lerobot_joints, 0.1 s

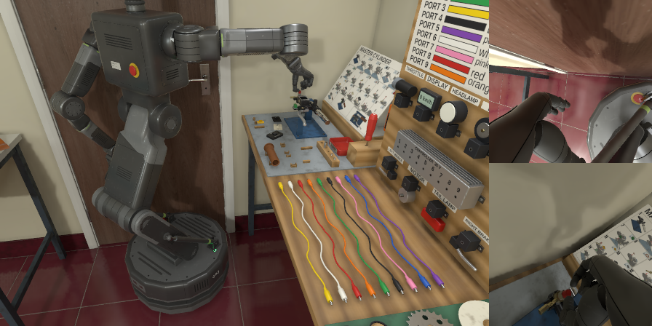R joints 92 50 -113 85 53 -50 70, 586 -336 962, 2 -4 -100, 97 -26 3, 7, tips 17 31 107, 18 63 108, 7 44 73, -10 39 62, -22 39 57. L joints -44 6 1 76 3 -39 89, -70 257 531, -11 -55 -83, 5 -84 54, 96, tips 15 12 123, 21 -106 124, 4 -106 125, -13 -107 122, -28 -104 102. Torso joints 383. Base. Camera -740 -973 1484, 68 50 -54, 59 -81 0
{"right_j1.pos": 91.8, "right_j2.pos": 49.6, "right_j3.pos": -112.8, "right_j4.pos": 85.5, "right_j5.pos": 53.2, "right_j6.pos": -50.4, "right_j7.pos": 70.4, "right_grip.pos": 8, "right_thumb_x.pos": 17.5, "right_thumb_y.pos": 31.0, "right_thumb_z.pos": 106.7, "right_index_x.pos": 18.1, "right_index_y.pos": 63.1, "right_index_z.pos": 107.6, "right_middle_x.pos": 6.5, "right_middle_y.pos": 43.5, "right_middle_z.pos": 72.6, "right_ring_x.pos": -9.8, "right_ring_y.pos": 39.5, "right_ring_z.pos": 62.4, "right_little_x.pos": -21.8, "right_little_y.pos": 39.2, "right_little_z.pos": 57.3, "left_j1.pos": -44.3, "left_j2.pos": 6.4, "left_j3.pos": 1.4, "left_j4.pos": 76.4, "left_j5.pos": 3.4, "left_j6.pos": -39.1, "left_j7.pos": 89.3, "left_grip.pos": 100, "left_thumb_x.pos": 15.1, "left_thumb_y.pos": 12.0, "left_thumb_z.pos": 123.1, "left_index_x.pos": 21.1, "left_index_y.pos": -105.7, "left_index_z.pos": 124.2, "left_middle_x.pos": 4.0, "left_middle_y.pos": -106.2, "left_middle_z.pos": 125.3, "left_ring_x.pos": -12.5, "left_ring_y.pos": -106.9, "left_ring_z.pos": 121.5, "left_little_x.pos": -28.1, "left_little_y.pos": -104.4, "left_little_z.pos": 102.2, "t1.pos": 383.3, "forward.pos": 0.0, "left.pos": 0.0, "turn_left.pos": 0.0}

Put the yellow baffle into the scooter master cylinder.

{"right_j1.pos": 92.4, "right_j2.pos": 49.8, "right_j3.pos": -112.6, "right_j4.pos": 85.9, "right_j5.pos": 53.7, "right_j6.pos": -51.0, "right_j7.pos": 69.9, "right_grip.pos": 8, "right_thumb_x.pos": 17.5, "right_thumb_y.pos": 31.0, "right_thumb_z.pos": 106.7, "right_index_x.pos": 18.2, "right_index_y.pos": 63.1, "right_index_z.pos": 107.5, "right_middle_x.pos": 6.5, "right_middle_y.pos": 43.2, "right_middle_z.pos": 73.8, "right_ring_x.pos": -9.9, "right_ring_y.pos": 39.5, "right_ring_z.pos": 64.4, "right_little_x.pos": -21.7, "right_little_y.pos": 38.9, "right_little_z.pos": 57.8, "left_j1.pos": -44.3, "left_j2.pos": 6.4, "left_j3.pos": 1.4, "left_j4.pos": 76.4, "left_j5.pos": 3.4, "left_j6.pos": -39.1, "left_j7.pos": 89.3, "left_grip.pos": 100, "left_thumb_x.pos": 15.1, "left_thumb_y.pos": 12.0, "left_thumb_z.pos": 123.1, "left_index_x.pos": 21.1, "left_index_y.pos": -105.7, "left_index_z.pos": 124.2, "left_middle_x.pos": 4.0, "left_middle_y.pos": -106.2, "left_middle_z.pos": 125.3, "left_ring_x.pos": -12.5, "left_ring_y.pos": -106.9, "left_ring_z.pos": 121.5, "left_little_x.pos": -28.1, "left_little_y.pos": -104.4, "left_little_z.pos": 102.2, "t1.pos": 383.3, "forward.pos": 0.0, "left.pos": 0.0, "turn_left.pos": 0.0}
